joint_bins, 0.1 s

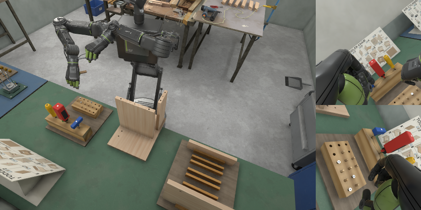R joints 111 93 -116 136 61 -55 28, 378 -321 959, 8 -12 -99, 93 37 3, 9, tips 17 30 107, 18 64 108, 6 44 74, -10 40 66, -21 39 59. L joints 113 0 -81 112 55 -80 92, 358 -194 1166, 27 -28 -92, -81 45 -38, 0, tips 21 -44 80, 17 -47 124, 6 -43 74, -10 -40 66, -22 -39 59. Torso joints 417. Base. Camera 1086 289 1778, -63 -8 -77, -19 98 6

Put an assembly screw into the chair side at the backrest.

121 116 124 123 123 139 124 25 128 128 128 128 128 128 128 128 128 128 128 128 128 128 128 128 128 128 128 128 128 128 0 128 128 128 128 128 128 128 128 128 128 128 128 128 128 128 128 128 128 128
